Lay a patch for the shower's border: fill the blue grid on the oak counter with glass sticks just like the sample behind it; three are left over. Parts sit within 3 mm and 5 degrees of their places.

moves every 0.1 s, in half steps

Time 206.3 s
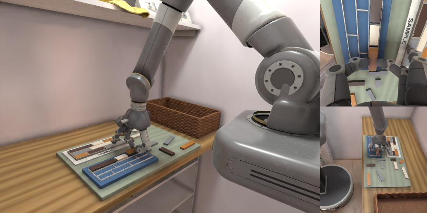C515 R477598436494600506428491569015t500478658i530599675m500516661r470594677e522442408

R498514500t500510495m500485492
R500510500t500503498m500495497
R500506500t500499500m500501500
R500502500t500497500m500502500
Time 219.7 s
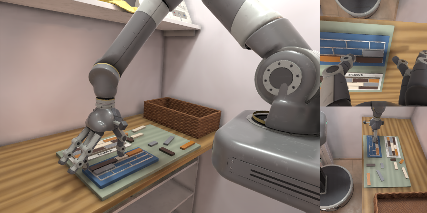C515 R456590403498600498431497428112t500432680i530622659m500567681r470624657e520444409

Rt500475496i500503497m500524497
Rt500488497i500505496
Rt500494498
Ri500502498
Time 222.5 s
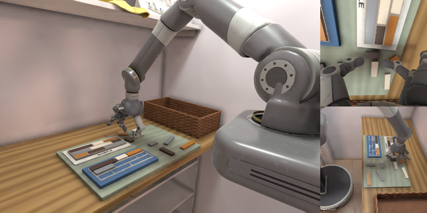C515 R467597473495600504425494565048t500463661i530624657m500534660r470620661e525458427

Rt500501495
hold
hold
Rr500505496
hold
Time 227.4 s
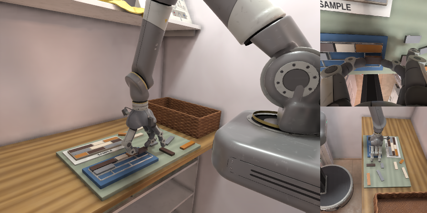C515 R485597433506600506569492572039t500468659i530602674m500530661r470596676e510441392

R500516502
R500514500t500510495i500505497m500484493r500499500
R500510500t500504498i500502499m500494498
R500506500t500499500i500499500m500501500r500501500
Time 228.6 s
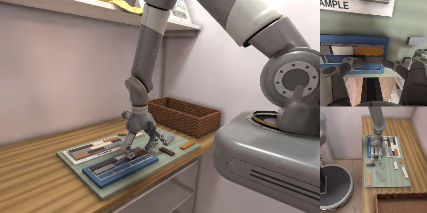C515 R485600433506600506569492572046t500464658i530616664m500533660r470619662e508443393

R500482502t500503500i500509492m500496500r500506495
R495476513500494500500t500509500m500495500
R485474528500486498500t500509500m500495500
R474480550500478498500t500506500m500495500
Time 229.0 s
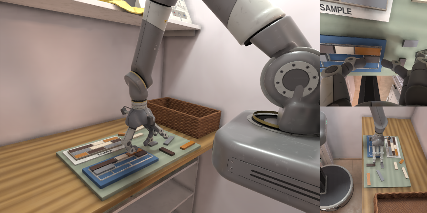C515 R483596436506600506565491576036t500470658i530621660m500529660r470625657e510441393

R465488568500470500500t500501500m500499500
R461496579500466500500t500501499i500502498m500495498r500499501
R460500582500464500500t500501500i500503497m500498500r500499500
R460500584500464500500t500501499i500503498m500495499r500499501
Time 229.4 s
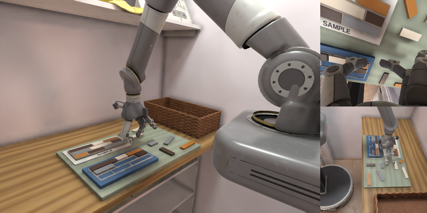C515 R475594453505600507544491589029t500472657i530620661m500525659r470624658e511447402

R460500582500464502500t500506497i500499500m500489496r500496503
R460502582500464502500t500501500i500503497m500498500r500502498e509540555
R460506582500464502500i500503497m500503502r500503497
R460510582500466502500i500504497m500506503
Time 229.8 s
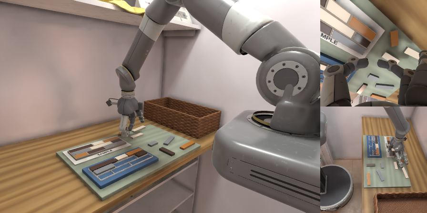C515 R466595471502600508517492598023t500475657i530623658m500521659r470623659e512456414

R462512575500468502500
R468510564502472502500
R476508552502478502500
R483504534500484500500
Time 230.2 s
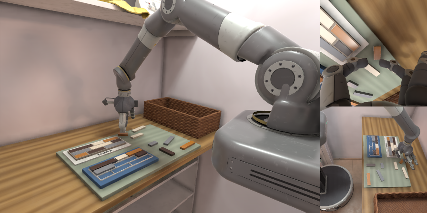C515 R459597485500600508497492600027t500474658i530625657m500524660r470624657e511467423

R490504520500490500500
R493512507
R498518500
R500514500
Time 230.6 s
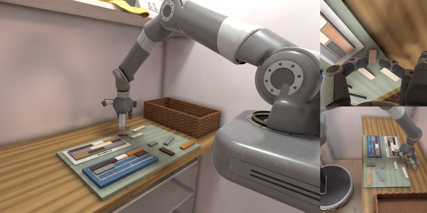C515 R457600488500600508491492599027t500474658i530625657m500524660r470624657e511472425

hold
R500500500
hold
R500502500
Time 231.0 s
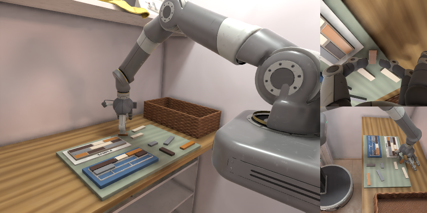C515 R457600489500600508491492599027t500474658i530625657m500524660r470624657e511472425

R500512500500500502500
R500524498
R500522498
R500512500t500506500m500496500
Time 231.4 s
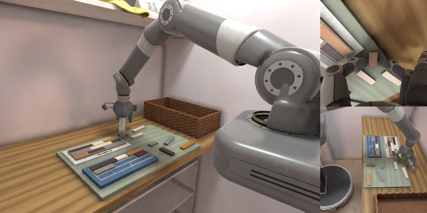C515 R457604488499600508491492599027t500474658i530625657m500524660r470624657e510474426

R500506500t500507500m500495500
Rm500495500
Rm500495500
Rt500497500m500495500
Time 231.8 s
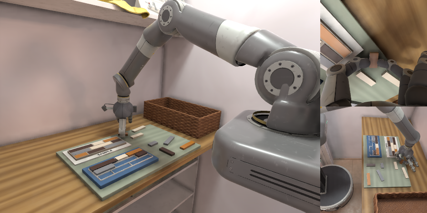C515 R457605488499600508491492599016t500480658i530625657m500519660r470624657e510475426

Rt500498500m500499500
Rt500503498i500498502m500493496r500497503
Rt500510495i500494505m500486492r500493506
R500492500t500513494i500491508m500482490r500493506
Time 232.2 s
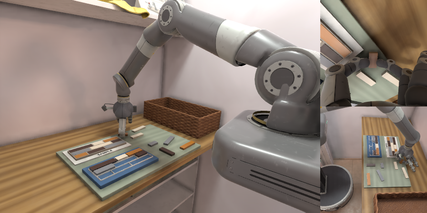C515 R457605488499600508491492599016t500478658i530624658m500517660r470623658e510475426

R500480498i500492507r500492506
R500466490502496500500i500492506m500481489r500492506
R501458475502492500500i500492506r500492506
R501458447500486500500r500492505
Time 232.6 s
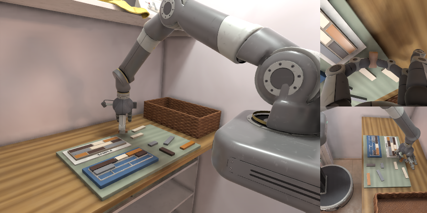C515 R457598486499600509488491599015t500479658i530610669m500517660r470612667e511468423

R502468418500480500500i500498501r500492505
R502484402500478500500r500492505
R503496395500478498500r500492505
R501500396500478498500i500497502
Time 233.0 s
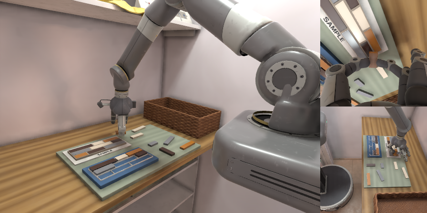C515 R457594468497600509475490596015t500479658i530608670m500517660r470604672e512455414

R501500396500478500500i500495503
R503500393500478500500
R503500393500476498500e501468463
R501500394498476498500e501472463
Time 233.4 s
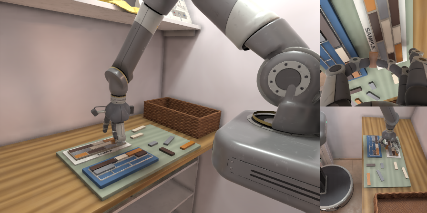C515 R458594445495599510458489590015t500479658i530603673m500517660r470599675e512447404

R501500396498478500500i500498501m500481489e495474456
R503500393500478500500e492476453
R503502393500478500500
R501508398498478500500
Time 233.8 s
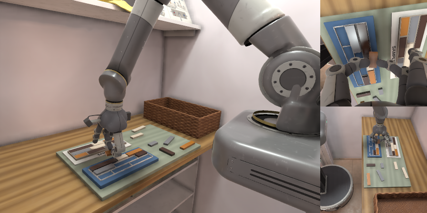C515 R458594418493599509441489580015t500479658i530602674m500517660r470599675e510441393

R501510404500478500500i500498501
R502510418500482498500
R501506434500486498500
R501504457498492500500
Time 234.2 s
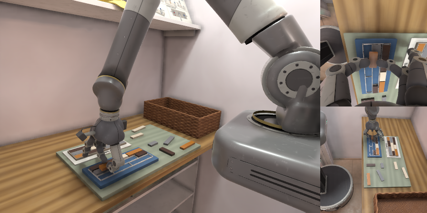C515 R458596401493599508431489572015t500479658i530600674m500517660r470599675e507440383

R503502475498494500500
R502500487
hold
hold
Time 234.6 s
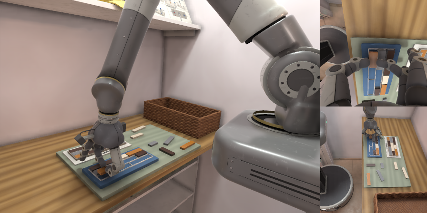C515 R458597396492599507428490569015t500479658i530600674m500517660r470599675e507439382

hold
hold
hold
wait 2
R498506500
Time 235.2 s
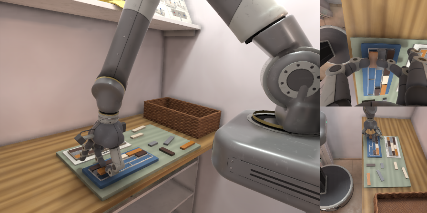C515 R458597396492599507429490569015t500479658i530600674m500517660r470599675e507439382

R498514500502500500500
R500518500
R502516500t500510495i500499500m500485493
R502510500t500503498m500495498
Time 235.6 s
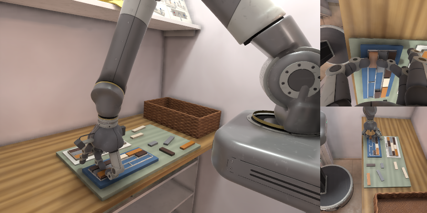C515 R458600396493599508429489569015t500479658i530599675m500517660r470599675e504442382

R500506500t500499500i500501500m500501500
Rt500497500m500502500
Rt500496500m500504499
Ri500506496m500504500r500507496
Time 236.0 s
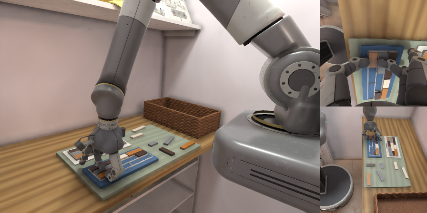C515 R458601396493599508429489569019t500477658i530601674m500519660r470599675e503442381

Rt500498500i500511493r500514491
Ri500512492r500514491
Rt500501500i500513490r500514490
R500498500t500498500i500512491m500503500r500513490
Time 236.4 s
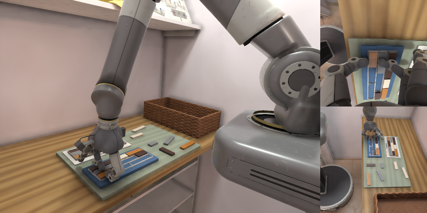C515 R458601396493599508429489569023t500475658i530611668m500521660r470612667e503442381

R500492500i500511491r500510492
R500484502r500506495
R503474516
R505470536500498500500i500505496r500501499
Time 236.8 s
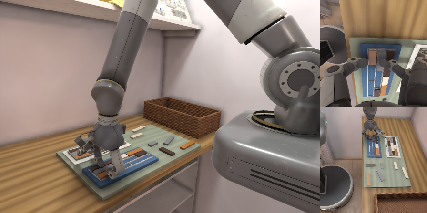C515 R458597397492599508429489569027t500474658i530620661m500524660r470624657e506440382

R511478561498496500500i500505496
R513488583
R513496595500496500500
R514500599500496500500
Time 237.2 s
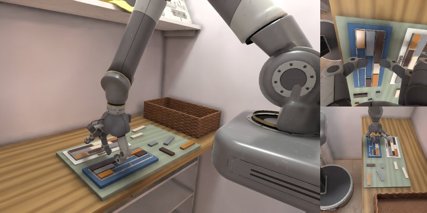C515 R461594414492599507426489567027t500473658i530624658m500524660r470624657e513439394

R517500601500496500500
R517500603500496500500
R515500603500496500500
R515500601500496500500
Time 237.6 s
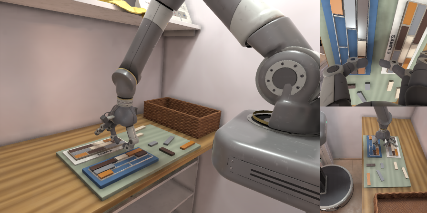C515 R464594434492599507425490565028t500473658i530623658m500524660r470625657e519443408

R515500603500496500500
R515500603500496500500
R515500603500496500500
R515502601500496500500
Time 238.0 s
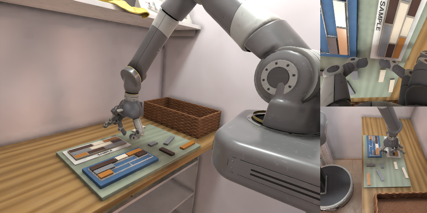C515 R468594460493600506422491562028t500473658i530623658m500524660r470625657e526450420

R517502601500496500500e531538551
R517500601500496500500
R515500601500496500500
R515504601500496500500
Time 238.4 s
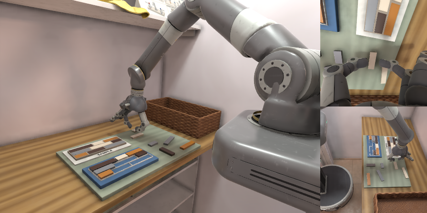C515 R471594482493600505420492559028t500473658i530623658m500524660r470625657e532459431

R514510597502496500500
R515514593502496502500
R512512577
R509508562500498500500
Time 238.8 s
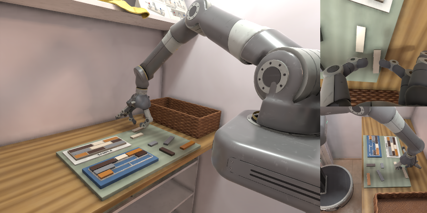C515 R475597502492600504418491557028t500473658i530623658m500524660r470625657e534472439

R504502540
R503504524
R502512512
R501520504
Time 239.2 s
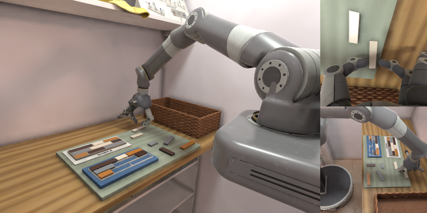C515 R475598509493600504418492557028t500473658i530623658m500524660r470625657e534477441

R498514500
hold
hold
hold
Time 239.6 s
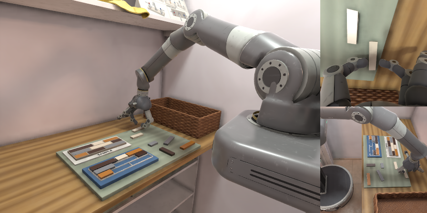C515 R475600509493600504418492557028t500473658i530623658m500524660r470625657e533478442

R500514498502498500500
R500526498t500505500m500496500
R500524498m500495500
R500512500t500505500m500495500
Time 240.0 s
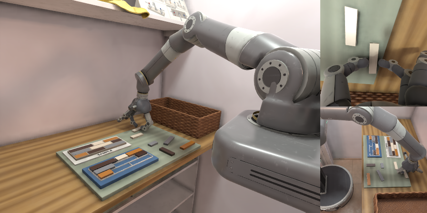C515 R475604509493600505417491556024t500475658i530623658m500522660r470625657e533481442

Rt500504500m500495500
Rm500495500
Rt500503500m500495500
Rt500501499i500501499m500496498r500499500
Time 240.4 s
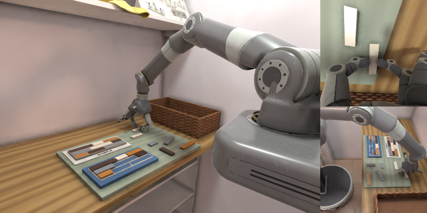C515 R475605509493600505417491556016t500479659i530623658m500518661r470625657e532481442

Rt500501498i500499501m500495497r500497503
R500494500t500503497i500498502m500493496r500495505
R502482498t500504498i500497502r500493505
R500466490500502500500t500505498i500497502m500493497r500496503
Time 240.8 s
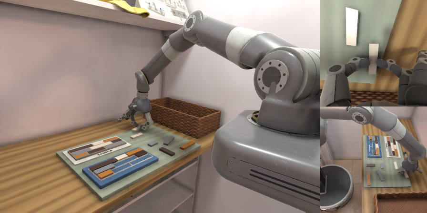C515 R475602508493600505418491556015t500479658i530620661m500517660r470618663e533479442

R499456478i500497502m500492496r500496503
R498458449500502500500i500493505m500491496r500495504
R496468423500504500500t500506497i500492506m500490495r500493505
R495482407500506500500e503434465
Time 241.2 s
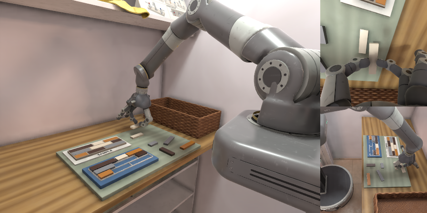C515 R475594495492600506419490558015t500479658i530613666m500517661r470612667e534466436

R496494399500506500500t500507496i500495504m500489494r500496503
R497500396498506500500t500508496i500496503m500488494r500496502
R495500395498506500500
R497498396500506500500t500509496m500486493r500496502
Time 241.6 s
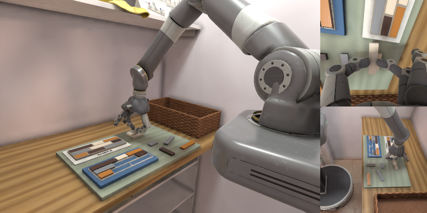C515 R474594472492599507422490562015t500479658i530609669m500517661r470607669e532454427

R495498397500504500500
R495500395498504498500t500509495i500498501m500485492r500497502
R495502397498506498500t500510494m500484491r500496502
R495502397500506500500i500497502r500496502
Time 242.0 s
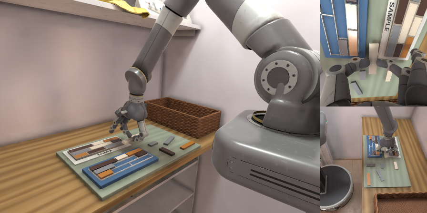C515 R473594449492599507425490565015t500479659i530607671m500517661r470604672e527445416

R497502396500504500500t500511494i500496502m500483490r500496502
R496506399500504500500
R495510405500504498500t500512493i500497502m500481489r500496502
R496508419498504498500i500496502r500496502
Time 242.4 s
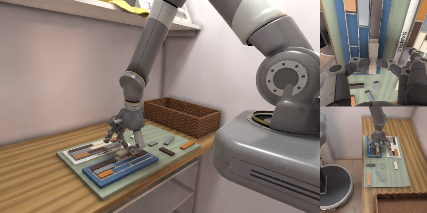C515 R472596427493599507427490568015t500479659i530603673m500517661r470600674e519440403

R497506437498504500500
R500504459t500513492m500480488r500497502
R499502474i500496501r500497502
R500500488
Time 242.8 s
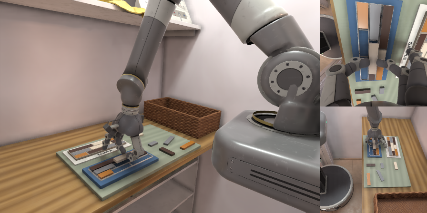C515 R471597419493599507428490569015t500479659i530597675m500517661r470596676e516439397

Ri500497501
hold
hold
hold
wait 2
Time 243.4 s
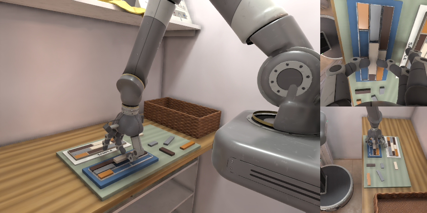C515 R471597419493599507428490569015t500479659i530595676m500517661r470595676e516439397

R500508500
R498514500500502498500
R498516500
R498516500t500510495m500485492
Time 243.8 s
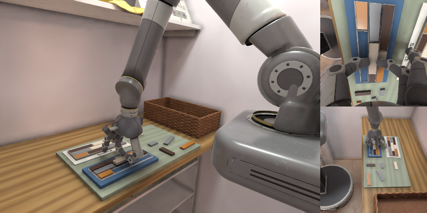C515 R471599419494600507429491569015t500479659i530595676m500517661r470595676e514441397

R500512500t500503498m500494497
Rt500499500m500501500
R500500500t500498500m500502500
Rt500496500m500504500
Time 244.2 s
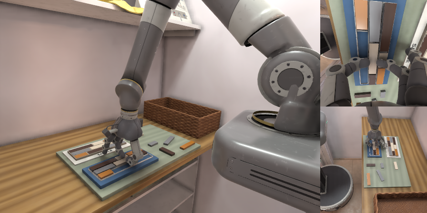C515 R471601419494600507429491569016t500478658i530595676m500517661r470595676e513442398

Rt500497500i500508496m500505500r500508496
Ri500519490m500503500r500517491
Ri500520488r500517490
Ri500515490r500515490
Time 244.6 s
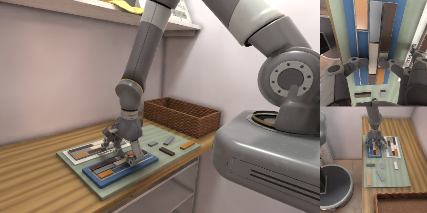C515 R471601419494600507429491569022t500476658i530608670m500521661r470607671e513442398

Rt500497500i500509493m500503500r500511492
R500492500i500507495r500509493
R503482504i500506495r500506494
R513474516500496500500t500499500r500504496
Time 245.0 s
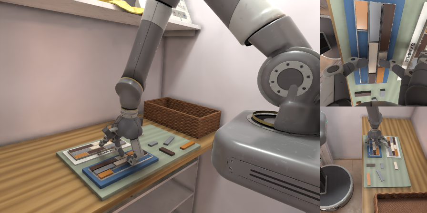C515 R471599419493600507429491569027t500473658i530623659m500524661r470621660e514441397

R525472532498492500500i500501498m500501499r500504497
R542480555498490498500
R556490572500488498500i500503497
R562496581500486500500i500503497e566502562
